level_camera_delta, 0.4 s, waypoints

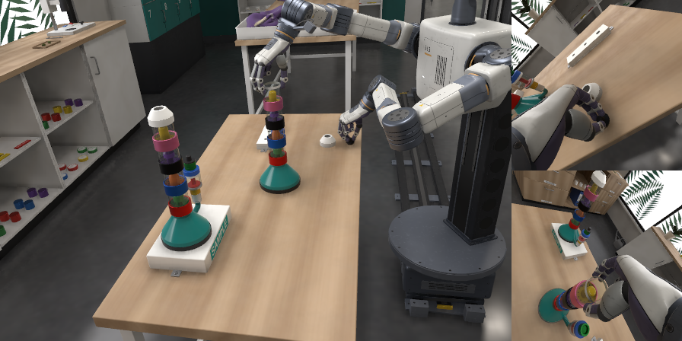R 6 423 1236, 0 100 0, -91 0 -41, 51, tips 15 14 124, 24 80 125, 6 80 126, -10 41 65, -21 39 59. L 283 727 1474, 0 100 1, 97 0 -23, 6, tips 15 -36 124, 24 -57 125, 6 -57 125, -10 -43 56, -22 -42 51. Camera 756, -5 49 87, 99 10 0

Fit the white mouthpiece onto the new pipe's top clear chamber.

R510454516500499500521t500490500i500511500m501510500r500499501l500500501 L510465474500510500494t500492498i499503500m501504498r500500500l500500500
